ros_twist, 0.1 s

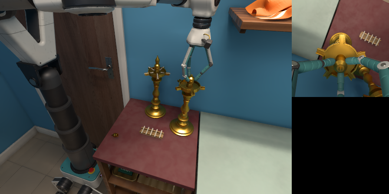R 631 155 313, 0 0 -100, -99 14 0, 24, tips 0 -18 198, 16 9 199, -16 10 199. Camera 619 -445 638, -24 76 -60, 95 30 -1

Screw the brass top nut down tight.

twist: {linear: {x: -0.002, y: -0.003, z: -0.003}, angular: {x: 0.02, y: 0.01, z: -2.06}}
gripper: {position: 0.009}
thumb: {thumb_x: 0.000, thumb_y: 0.000, thumb_z: 0.000}
index: {index_x: 0.000, index_y: 0.000, index_z: 0.000}
middle: {middle_x: 0.000, middle_y: 0.000, middle_z: 0.000}
